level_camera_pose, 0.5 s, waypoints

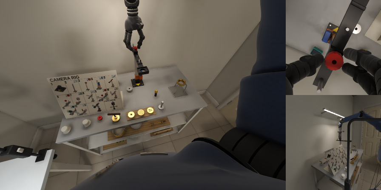R -54 315 677, 1 100 0, -81 1 -59, 34, tips 0 -29 176, 15 27 178, -15 27 178. Base. Camera 659, 0 78 62, 100 0 0
R487579419501600500419501441034t500500500i500500500m500500500 B500500500

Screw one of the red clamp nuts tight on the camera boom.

R486579419501600501507500400035 B500499500
